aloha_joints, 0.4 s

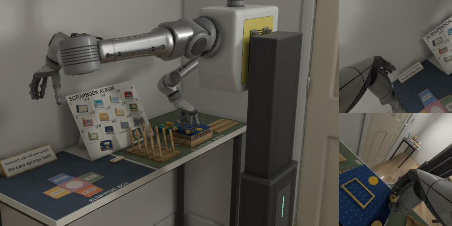R joints 57 50 -89 110 96 -83 -121, 414 -231 83, 0 1 -100, -99 -17 -1, 27, tips 15 29 134, 25 73 135, 7 72 135, -11 43 71. L joints 26 87 -36 126 51 -58 57, 575 420 338, 0 0 -100, -100 0 0, 104, tips 9 10 133, 25 -112 135, 6 -113 135, -11 -113 131. Torso joints 890. Base. Camera -759 1417 766, 59 -76 -29, -79 -62 0
[0.452, 1.514, -0.635, 2.208, 0.886, -1.007, 0.997, 1.00, 0.009, 0.010, 0.133, 0.025, -0.112, 0.135, 0.006, -0.113, 0.135, -0.011, -0.113, 0.131, 1.002, 0.868, -1.558, 1.922, 1.671, -1.450, -2.110, 0.26, 0.015, 0.029, 0.134, 0.025, 0.073, 0.135, 0.007, 0.072, 0.135, -0.011, 0.043, 0.071, 0.890, 0.000, 0.000, 0.000]

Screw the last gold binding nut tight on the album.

[0.454, 1.516, -0.633, 2.210, 0.889, -1.009, 0.997, 1.00, 0.009, 0.010, 0.133, 0.025, -0.112, 0.135, 0.006, -0.113, 0.135, -0.011, -0.113, 0.131, 1.062, 0.778, -1.697, 1.968, 1.495, -1.570, -2.361, 0.16, 0.016, 0.038, 0.133, 0.025, 0.068, 0.134, 0.007, 0.066, 0.134, -0.011, 0.043, 0.071, 0.888, 0.000, 0.000, 0.000]
